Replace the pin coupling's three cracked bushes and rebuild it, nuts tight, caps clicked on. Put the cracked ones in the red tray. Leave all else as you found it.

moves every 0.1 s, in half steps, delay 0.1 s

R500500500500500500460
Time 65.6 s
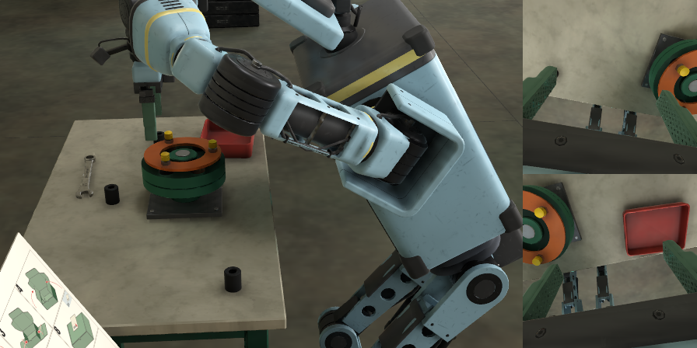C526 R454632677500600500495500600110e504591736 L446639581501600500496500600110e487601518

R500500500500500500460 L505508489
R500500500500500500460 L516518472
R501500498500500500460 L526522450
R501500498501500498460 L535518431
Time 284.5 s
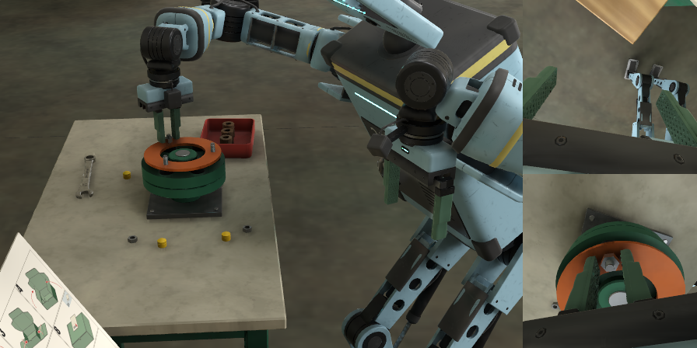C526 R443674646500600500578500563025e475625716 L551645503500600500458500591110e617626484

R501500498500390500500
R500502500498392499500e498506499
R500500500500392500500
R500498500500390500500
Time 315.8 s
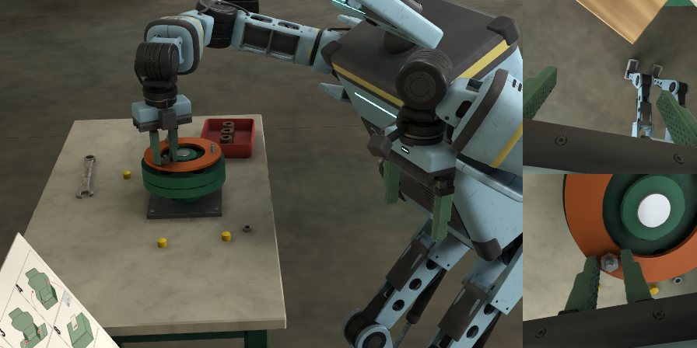C526 R444674618500600500586500551025e468621691 L551645503500600500458500591110e617626484

R500500500500392500500e498506499
R500500500501392498500
R500500500501392498500
R500502500500392500500e498506499
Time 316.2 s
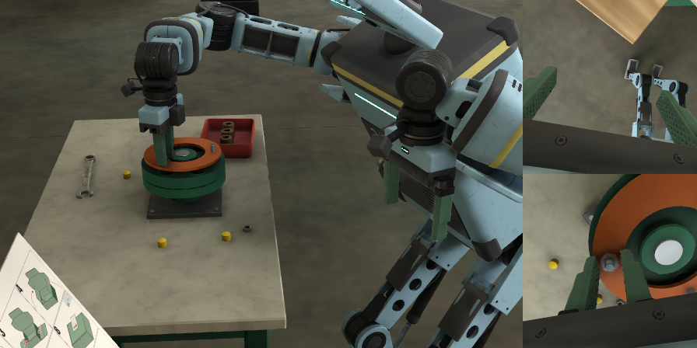C526 R444674618500600500524500597025e468622691 L551645503500600500458500591110e617626484

R500500500500390500500
R500498500500392500500
R500500500500392500500
R500502500500392500500e498506499
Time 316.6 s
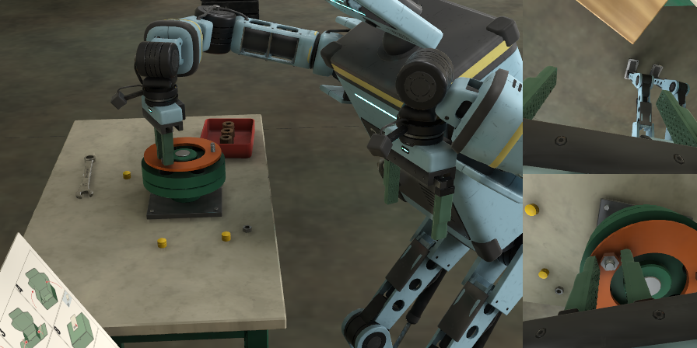C526 R444674618500600500447500585025e467625691 L551645503500600500458500591110e617626484

R500500500500392500500
R500500500500392500500
R500502500501392498500e500502500
R500500500503390500500
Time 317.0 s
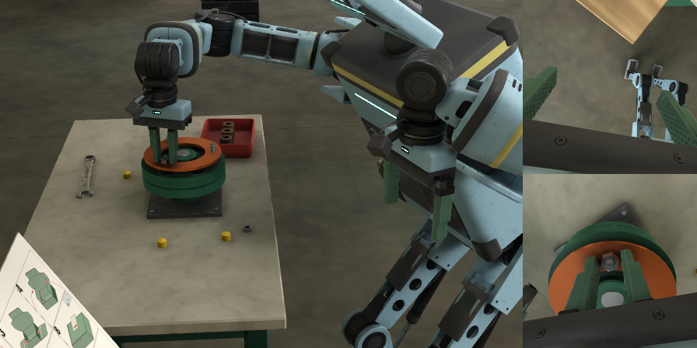C526 R444674618500600499402500520025e467627691 L551645503500600500458500591110e617626484

R500498500500392500500
R502502501500392500500
R500500500500390500500e499506502
R500500500500392500500
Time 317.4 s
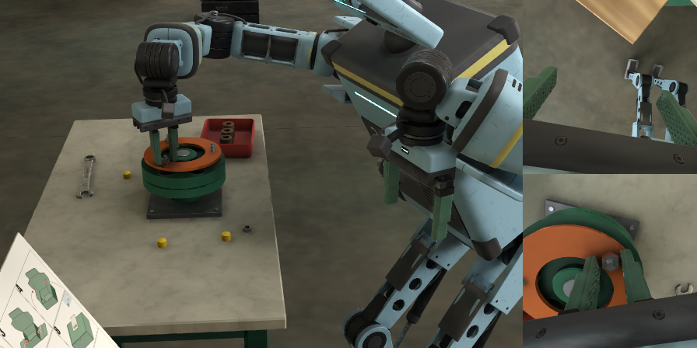C526 R444674618500600500418500443025e467628691 L551645503500600500458500591110e617626484

R500500500500392500500
R500500500500390500500e498500499
R500500500500390500500
R500500500500392500500
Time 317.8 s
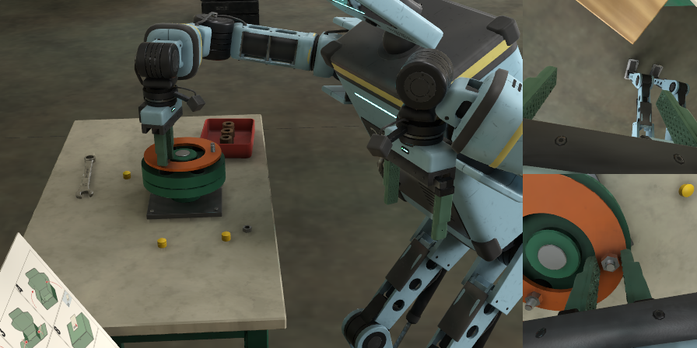C526 R444674618500600500484500401025e467629691 L551645503500600500458500591110e617626484

R500500500500392500500
R500500500501392498500e500500497
R500500500501400498500
R498500499500436500500
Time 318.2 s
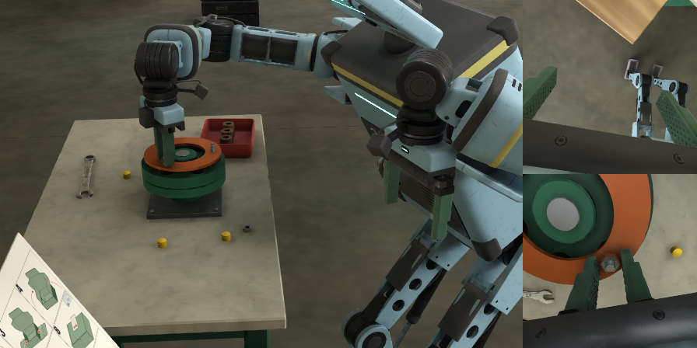C526 R444674618500600500559500420025e466630691 L551645503500600500458500591110e617626484

R500502500
hold
hold
R500500500500500500483
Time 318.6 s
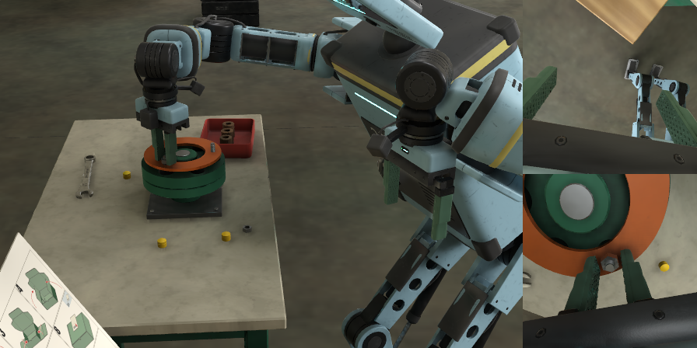C526 R444674618500600500574500432025e466630691 L551645503500600500458500591110e617626484

hold
hold
hold
R500500500500508500500
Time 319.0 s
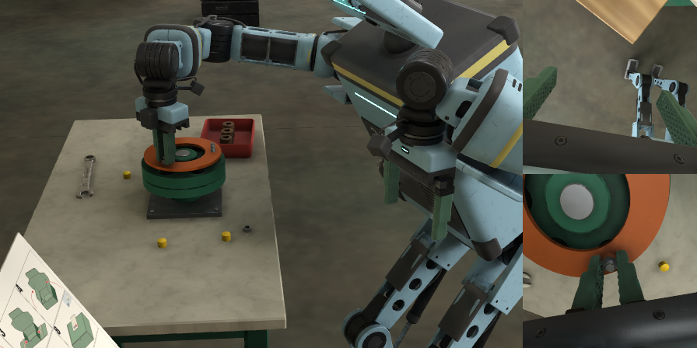C526 R444674618500600500574500432016e466630691 L551645503500600500458500591110e617626484

R500500500500546500500
R500500500500588500500e500496500
R500500500499610502500
R500500500499612502500e500492500
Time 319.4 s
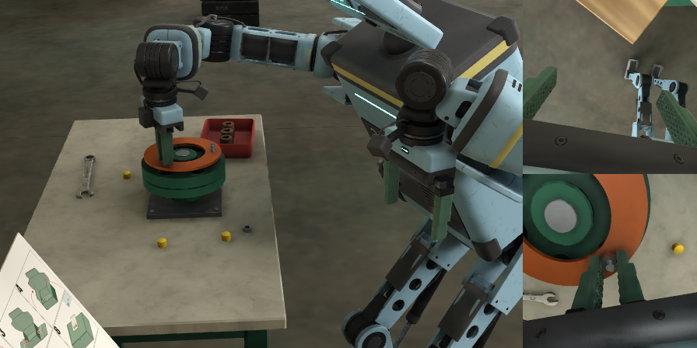C526 R444674618500600500538500408016e466630691 L551645503500600500458500591110e617626484

R500500500500612500500
R500500500500614500500e502490501
R500500500500614500500
R499500502502612501500
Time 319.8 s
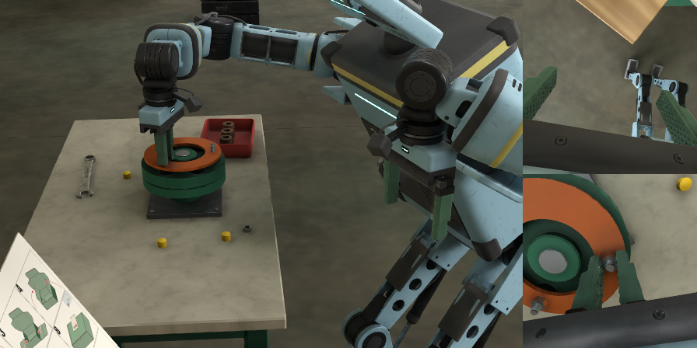C526 R444674618500600499456500410016e467629691 L551645503500600500458500591110e617626484

R499500502502612501500e498496499
R499500502500614500500
R499500502500614500500e502488501 Le500500500
R499500502502612501500
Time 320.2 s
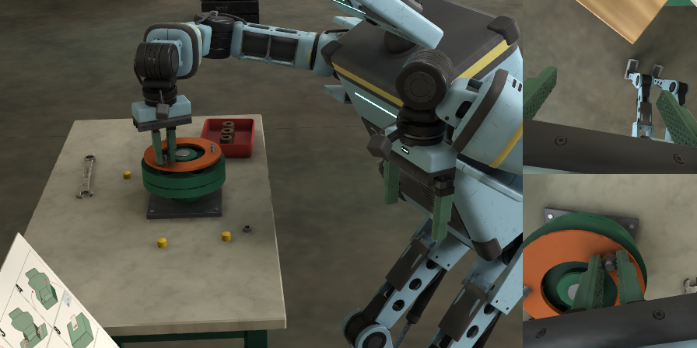C526 R444674618500600499404500472016e467628691 L551645502500600500458500591110e617626484

R499500502502612501500
R499500502502614501500e502494501
R500500503502614501500
R502500501502614501500e503488502
